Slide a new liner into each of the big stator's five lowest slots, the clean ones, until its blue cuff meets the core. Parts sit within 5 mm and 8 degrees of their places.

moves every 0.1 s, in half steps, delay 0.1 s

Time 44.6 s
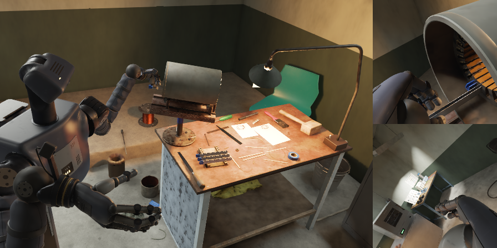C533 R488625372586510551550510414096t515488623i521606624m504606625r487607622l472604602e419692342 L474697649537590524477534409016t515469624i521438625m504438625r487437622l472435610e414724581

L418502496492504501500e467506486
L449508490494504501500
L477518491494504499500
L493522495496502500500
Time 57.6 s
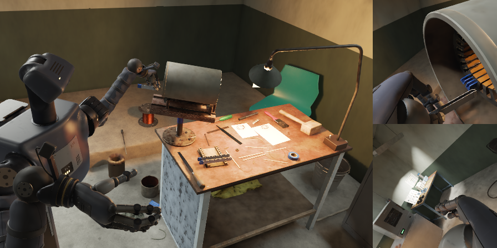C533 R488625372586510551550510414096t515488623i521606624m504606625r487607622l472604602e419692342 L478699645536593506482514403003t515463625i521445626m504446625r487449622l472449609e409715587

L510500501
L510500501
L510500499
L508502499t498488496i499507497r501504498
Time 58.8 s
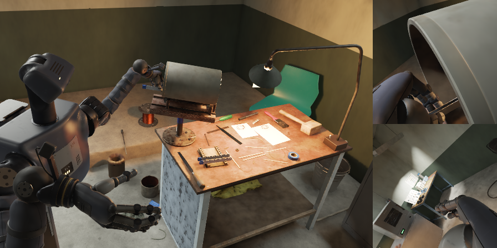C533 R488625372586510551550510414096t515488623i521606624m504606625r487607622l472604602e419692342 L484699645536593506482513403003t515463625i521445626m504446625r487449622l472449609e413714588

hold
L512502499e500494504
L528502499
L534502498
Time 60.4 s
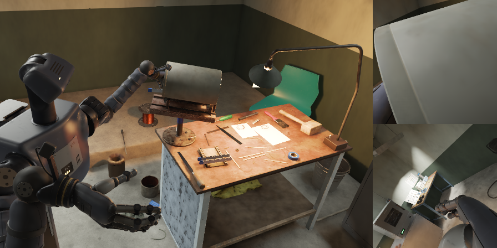C533 R488625372586510551550510414096t515488623i521606624m504606625r487607622l472604602e419692342 L492700645536593506482513403017t515470625i521437626m504438625r487438622l472437609e416712590

L496498500l500498500
L480494500
L458490501498500500500
L429490504496502500500
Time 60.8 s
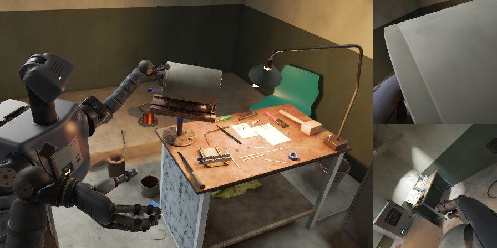C533 R488625372586510551550510414096t515488623i521606624m504606625r487607622l472604602e419692342 L489699645536593506482513403017t515470625i521437626m504438625r487437622l472435609e415712590

L407490503494504499500e458512485
L395492501492506499500
L395496499492506499500
L418508492492506499500
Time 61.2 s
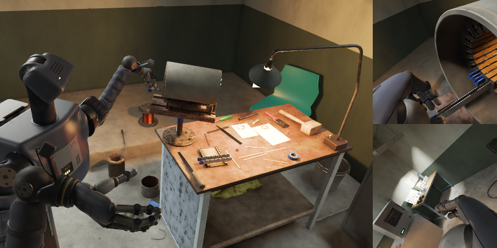C533 R488625372586509551550510414096t515488623i521606624m504606625r487607622l472604602e419692342 L468697646537593500479509403017t515470625i521437626m504438625r487437622l472435609e407715587

L449518486494504499500
L475524487496504500500
L493524491496502500500
L501514494
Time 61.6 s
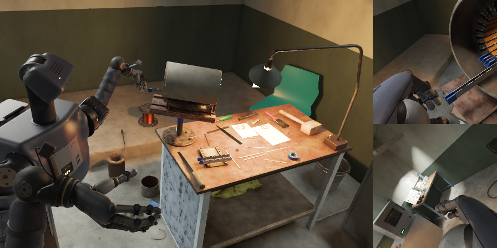C533 R488625372586510551550510414096t515488623i521606624m504606625r487607622l472604602e419692342 L458701643538593496476505403017t515470625i521437626m504438625r487437622l472435609e402719582

hold
L500500500
hold
L502500500
L512498501500500502500
L522496501
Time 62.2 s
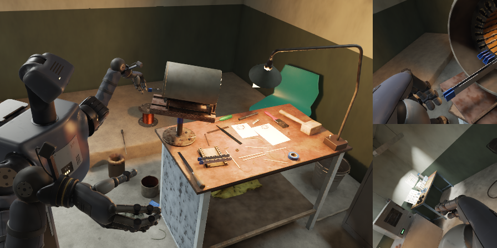C533 R488625372586510551550510414096t515488623i521606624m504606625r487607622l472604602e419692342 L459702642538593495476505403017t515470625i521437626m504438625r487437622l472435609e402720581

L532494500
L542492499
L555490499500502500500
L563490497
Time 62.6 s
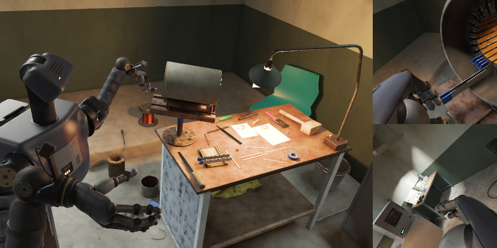C533 R488625372586510551550510414096t515488623i521606624m504606625r487607622l472604602e419692342 L465701642537593495476504403017t515470625i521437626m504438625r487437622l472435609e405718584

L569496498
L571502498e526484515
L569504498e524484515
L563504497
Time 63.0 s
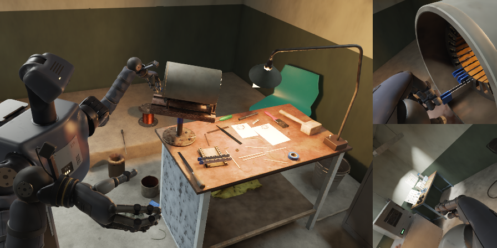C533 R488625372586510551550510414096t515488623i521606624m504606625r487607622l472604602e419692342 L480700642537593494475504403017t515470625i521437626m504438625r487437622l472435609e412715588

L547504498
L530502500
L522502499
L518502498
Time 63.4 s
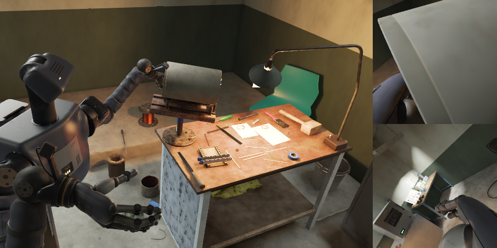C533 R488625372586510551550510414096t515488623i521606624m504606625r487607622l472604602e419692342 L491701642536593494475504403017t515470625i521437626m504438625r487437622l472435609e416713590

hold
L506500499
hold
hold
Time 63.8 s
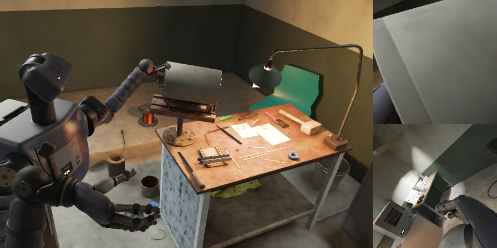C533 R487625372586509551550510414096t515488623i521606624m504606625r487607622l472604602e419692342 L493701642537593495476504403016t515470625i520439625m504438625r487437622l472435609e417712590

L480488496498498496500i501497500
L453478490499494494500
L425478473499490492500i500499500
L413486453497488490500e458538467
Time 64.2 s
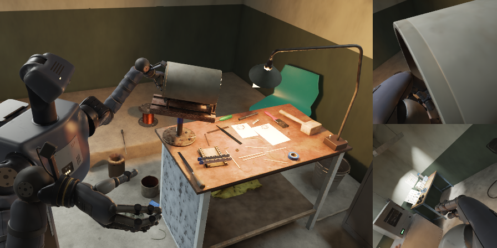C533 R488625372586510551550510414096t515488623i521606624m504606625r487607622l472604602e419692342 L487698640540592495479504402018t515470625i521437625m504438625r487437622l472435609e416714589

L430510433497486488500i500501500e457550455
R500500500 L460536417497484490500e465560441
L495554411495484493500
L524562416494486497500
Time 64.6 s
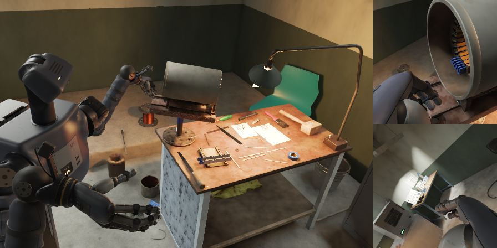C533 R488625372586510551550510414096t515488623i521606624m504606625r487607622l472604602e419692342 L474702625548588499490504401017t515470625i521437625m504438625r487437622l472435609e408725579

L545566429494488499500
L560566441496490502500
R498500500 L572564454496490502500
L581564465496492502500e531512494
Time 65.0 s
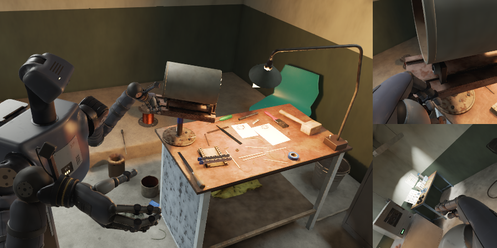C533 R488625372586510551550510414096t515488623i521606624m504606625r487607622l472604602e419692342 L484716610548588501500501400017t515470625i521437625m504438625r487437622l472435609e408733570

L586562474498492502500e536506500
L587562480498492502500e546506500
L588560484498494502500e553506498
L588560486500494502500e557504497
